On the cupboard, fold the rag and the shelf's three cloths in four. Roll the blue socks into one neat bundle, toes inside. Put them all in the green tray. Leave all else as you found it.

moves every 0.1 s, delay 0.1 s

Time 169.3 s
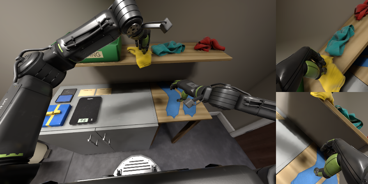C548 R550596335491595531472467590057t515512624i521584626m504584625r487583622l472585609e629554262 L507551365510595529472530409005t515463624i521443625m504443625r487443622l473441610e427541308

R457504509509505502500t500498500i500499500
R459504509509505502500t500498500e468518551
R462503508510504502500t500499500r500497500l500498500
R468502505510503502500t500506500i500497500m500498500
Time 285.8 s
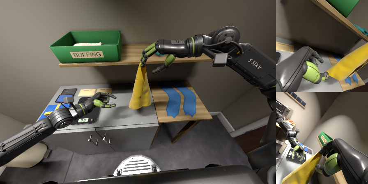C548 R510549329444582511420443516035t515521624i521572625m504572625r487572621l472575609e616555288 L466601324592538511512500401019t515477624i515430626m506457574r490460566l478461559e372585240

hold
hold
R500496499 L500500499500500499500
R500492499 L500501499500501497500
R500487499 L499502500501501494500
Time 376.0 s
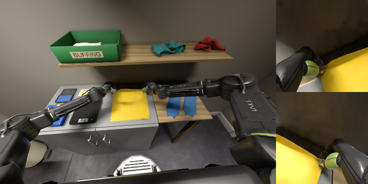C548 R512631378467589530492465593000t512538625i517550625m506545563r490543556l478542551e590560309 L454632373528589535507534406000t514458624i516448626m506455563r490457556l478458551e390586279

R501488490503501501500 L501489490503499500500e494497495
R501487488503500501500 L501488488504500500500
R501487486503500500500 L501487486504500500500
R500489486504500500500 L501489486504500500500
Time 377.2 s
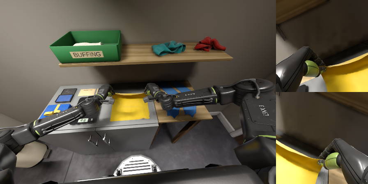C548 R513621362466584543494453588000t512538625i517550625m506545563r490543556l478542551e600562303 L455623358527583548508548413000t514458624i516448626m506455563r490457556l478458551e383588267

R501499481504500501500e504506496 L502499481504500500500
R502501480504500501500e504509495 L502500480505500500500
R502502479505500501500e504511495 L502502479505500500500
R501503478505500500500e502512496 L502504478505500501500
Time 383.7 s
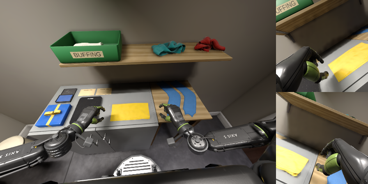C548 R534617321464573559494435576017t515524624i515569625m506543574r490540566l478539559e623569275 L448619314527585546489550414017t515476625i515431625m507456574r490459566l479461560e367571238

L505500504498505501500t500502500i500497500
L507500505497506502500
L508501506496507503500
L509501508496508503500
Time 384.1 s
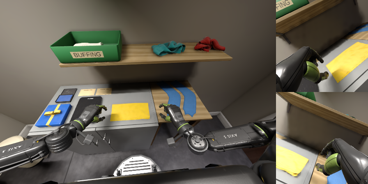C548 R534617321464573559494435576017t515524624i515569625m506543574r490540566l478539559e623569275 L451620316528587541481547413019t515477625i516429625m507456574r490459566l479461560e367571240

L510501509495509503500
L511501509495510504500
L512501509495511504500t500502500i500498500
L512502509495511504500
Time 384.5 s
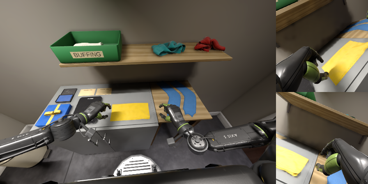C548 R534617321464573559494435576017t515524624i515569625m506543574r490540566l478539559e623569275 L455621319528591531467539414020t515478625i515428625m507456574r490459566l479461560e369572246

L512501509496511504500
L513501509496512504500
L513502509496512505500
L513502508496512505500
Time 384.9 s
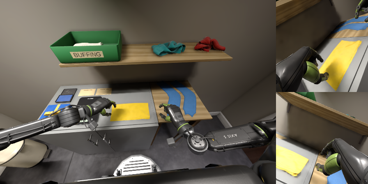C548 R534617321464573559494435576017t515524624i515569625m506543574r490540566l478539559e623569275 L460622323527594519450531419023t515479625i515426625m507456574r490459566l479461560e371571256

L513502507496511505500t500502500i499498500e509489527
L512502507497511505500e509489525
L511502506499511505500t500502500i500499500
L512502505499512505500
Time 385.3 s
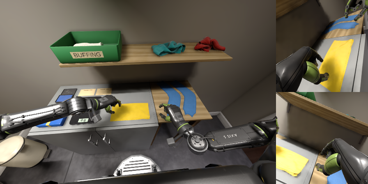C548 R534617321464573559494435576017t515524624i515569625m506543574r490540566l478539559e623569275 L466624327522597510435522428025t515481625i515425625m507456574r490459566l479461560e375568268

L513502505499513505500
L514503506500514505500
L514504505500515506500
L515504505500516506500
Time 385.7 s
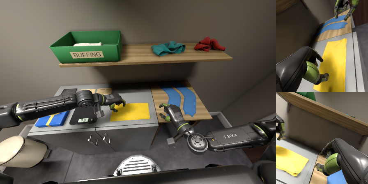C548 R533617321464573559494435576017t515524624i515569625m506543574r490540566l478539559e622569275 L471625329517598505422517440026t515481625i515425625m507456574r490459566l479461560e380565277

L516504505500517506500
L516505505500517506500
L515505505500517505500
L514504505500516505500
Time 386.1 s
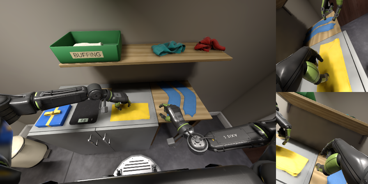C548 R533617321464573559494435576017t515524624i515569625m506543574r490540566l478539559e622569275 L478628332508600501407508464026t515481625i515425625m507456574r490459566l479461560e389563287

L513504503500514504500
L511505502500512504500
L509505502500510503500
L506505501500508502500
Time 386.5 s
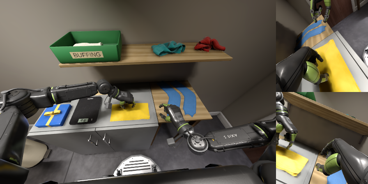C548 R533617321464573559494435576017t515524624i515569625m506543574r490540566l478539559e622569275 L484631334502600500401502485026t515481625i515425625m507456574r490459566l479461560e397565294

L503505500500505501500e509501506
L501506500
L500506500
L499507499
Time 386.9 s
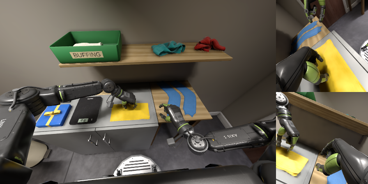C548 R533617321464573559494435576017t515524624i515569625m506543574r490540566l478539559e622569275 L486634334500600500400500494026t515481625i515425625m507456574r490459566l479461560e401566297

L499507499
L499506499
L499506499
L499504499
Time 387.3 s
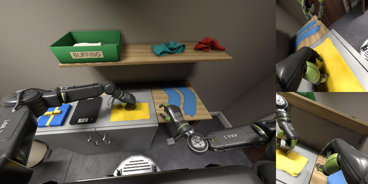C548 R533617321464573559494435576017t515524624i515569625m506543574r490540566l478539559e622569275 L486637334500600499400500493026t515481625i515425625m507456574r490459566l479461560e401568297

L499502499
hold
hold
L500499499
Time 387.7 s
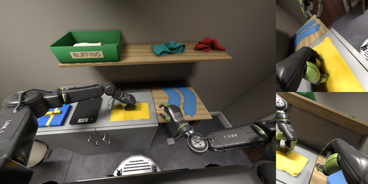C548 R533617321464573559494435576017t515524624i515569625m506543574r490540566l478539559e622569275 L486638334500600500400500493026t515481625i515425625m507456574r490459566l479461560e402569297

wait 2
L499501499
L499503499501501499500
L498504499501501498500
L498503498
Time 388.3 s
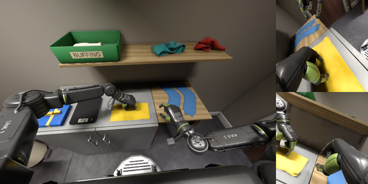C548 R533617321464573559494435576017t515524624i515569625m506543574r490540566l478539559e622569275 L486640334501600500400501494026t515481625i515425625m507456574r490459566l479461560e402569296

L499501498500500499500
hold
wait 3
L499499499
L498499499
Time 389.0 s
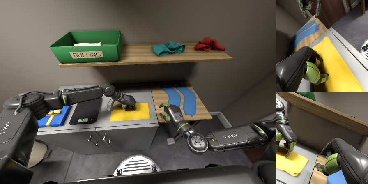C548 R533617321464573559494435576017t515524624i515569625m506543574r490540566l478539559e622569275 L485640334502600500400502494026t515481625i515425625m507456574r490459566l479461560e401571296

hold
hold
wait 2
L500501499
L500502499
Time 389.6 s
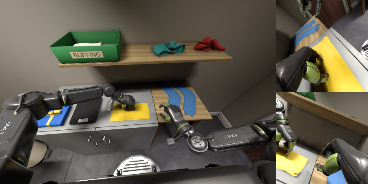C548 R533617321464573559494435576017t515524624i515569625m506543574r490540566l478539559e622569275 L485640334502600500400502494026t515481625i515425625m507456574r490459566l479461560e401571296

L500502499
L499502500
L499502499
L499503499
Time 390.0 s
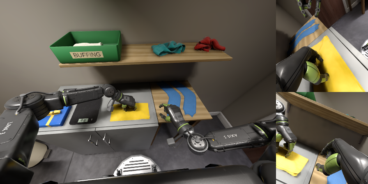C548 R533617321464573559494435576017t515524624i515569625m506543574r490540566l478539559e622569275 L485641334502600500400502494026t515482625i515425625m507456574r490459566l479461560e401571296

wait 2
L499502499
Lt500496500i500503500
Lt500492499i500507499m500500498r500500498l500499499
Lt501487498i501511498m500500497r500500497l501500497
Lm500500497r500500497l501500497
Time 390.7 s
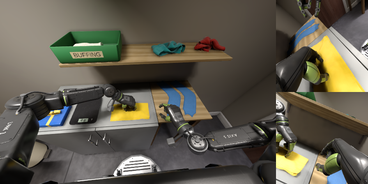C548 R533617321464573559494435576017t515524624i515569625m506543574r490540566l478539559e622569275 L485642334502600500400502494022t515479624i515428625m507456573r490459566l479461559e401571296

Lt501492499i501506499m500500497r500500497l501500497
Lt500498500i500502500m500500497r500500497
L499502499t500501501i500500501m500500497r500500497l500500498
Li499498501m500500497l500499498
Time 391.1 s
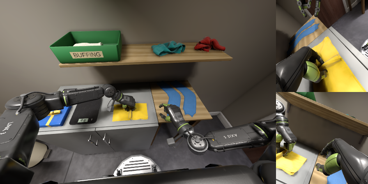C548 R533617321464573559494435576017t515524624i515569625m506543574r490540566l478539559e622569275 L485642334502600500400502494008t516469623i516437624m507456570r490459562l479461556e401571296

Lm500500499r500499499l500499499
Lm500500501r500499501l500499501
Lt499502501m500500502l500500501
Lt499504501i499497501m500500502r500500502l500500502
Lt499506501i499495501m499499504r500500502l500500503
Lt499507501r500500502
